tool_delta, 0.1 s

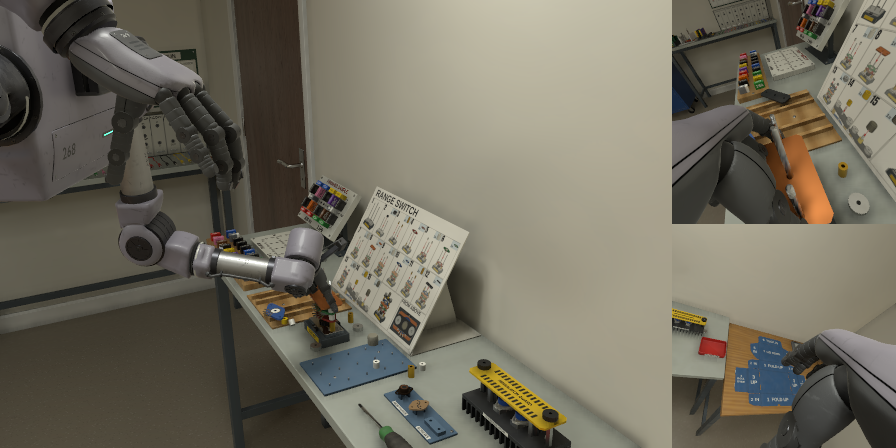R -163 153 599, 0 100 0, 99 0 -11, 96, tips 15 -12 123, 26 105 124, 5 106 125, -16 106 122, -40 102 103. L -59 662 1353, 33 93 16, 50 -3 -87, 61, tips 15 7 124, 25 -95 126, 5 -44 67, -12 -42 59, -27 -39 53. Base. Camera 752, -1 33 94, 100 4 0

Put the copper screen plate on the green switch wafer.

R500500500 L500500500500500500485t500496501i500502500m500500503r500500502l500500502 B500500500
